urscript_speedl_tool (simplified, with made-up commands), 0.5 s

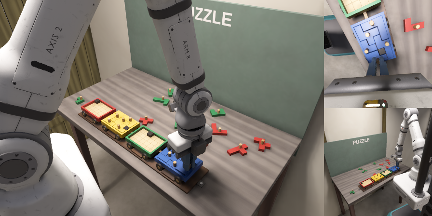R 57 527 462, -1 100 0, 85 0 53, 8. Base. Camera 589, -2 58 81, 100 3 0

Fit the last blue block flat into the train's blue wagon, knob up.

speedl(in_tool([0.000, 0.000, 0.009, 0.00, 0.00, 0.02]), a=5)
rq_move(202)
set_base([0.000, 0.000, 0.000])
